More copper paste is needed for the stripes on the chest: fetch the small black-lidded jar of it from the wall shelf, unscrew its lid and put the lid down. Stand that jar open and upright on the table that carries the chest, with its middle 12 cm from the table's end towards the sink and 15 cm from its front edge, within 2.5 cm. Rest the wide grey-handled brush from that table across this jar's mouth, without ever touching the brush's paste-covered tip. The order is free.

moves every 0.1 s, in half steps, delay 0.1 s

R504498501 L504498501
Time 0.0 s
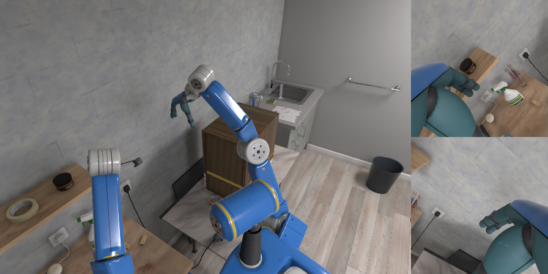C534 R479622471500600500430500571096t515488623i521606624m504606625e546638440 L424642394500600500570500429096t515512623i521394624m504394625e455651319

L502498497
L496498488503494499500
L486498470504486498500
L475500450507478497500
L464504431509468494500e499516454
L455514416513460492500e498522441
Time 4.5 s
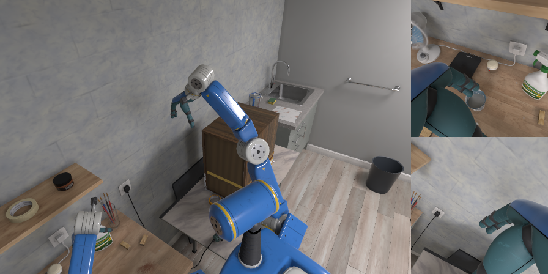C534 R479622471500600500430500571096t515488623i521606624m504606625e546637440 L392701399515583553592469523096t515512623i521394624m504394625e418698310

L463432535528488523500
L463432535528488523500
L463436535530486524500
L458446539530486524500
L453460546530488524500t500499500i500501500
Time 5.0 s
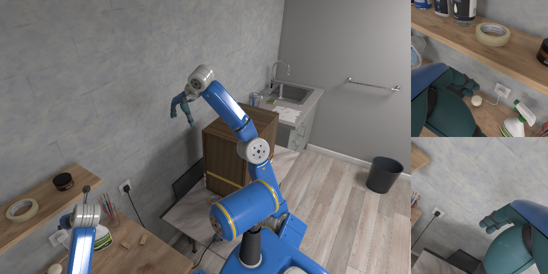C534 R479622471500600500430500571096t515488623i521606624m504606625e546637440 L380684409492568573594482527096t515512623i521394624m504394625e416698316

L446474551528488523500m500501500
L439488553528486523500i500501500
L436500558528486523500
L435506560528488523500t500499500m500502500
L439508558526490522500
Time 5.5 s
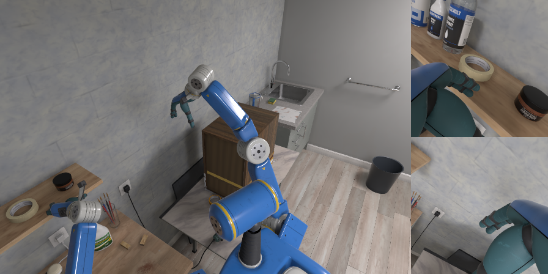C534 R479622471500600500430500571096t515488623i521606624m504606625e546637440 L363680423472545585594493535096t515511623i521396624m504395625e412705325

L447506549523490520500i500501501
L459504538518492516500
L474502526514494511500
L490498512
L501496503503498502500
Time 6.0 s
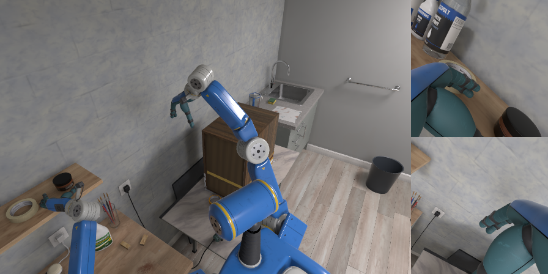C534 R479622471500600500430500571096t515488623i521606624m504606625e546637440 L351681433462528588592500540096t515510623i521397625m504396625e411711332

hold
hold
hold
L500504514t500500501m500501500
L495512530t500499501i500501500m500502500
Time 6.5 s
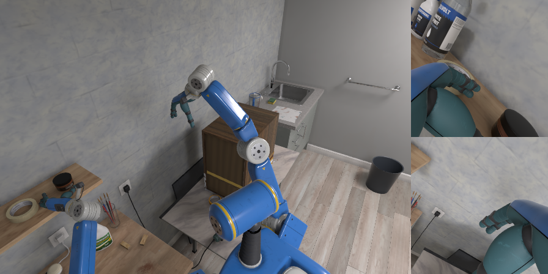C534 R479622471500600500430500571096t515488623i521606624m504606625e546637440 L350681434461526588591500541096t515510623i521397625m504396625e411712334

L489520546
L487522553m500501500
L485522557
L485518552t500499500i500501500e502502552
L486512543m500501500
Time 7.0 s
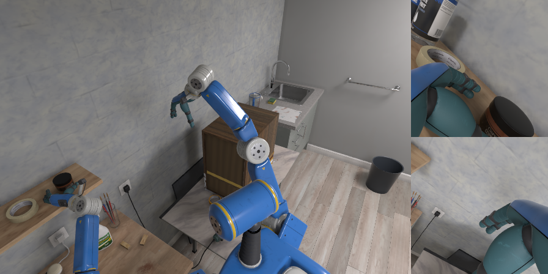C534 R479622471500600500430500571096t515488623i521606624m504606625e546637440 L346687446461526588591500541096t515509624i521398625m504398625e411715346

L488508533t500498500i500502500
L493504526t500493501i500505501m500503500
L495502523t500498500i500501500m500501500
L497500512m500502500
hold
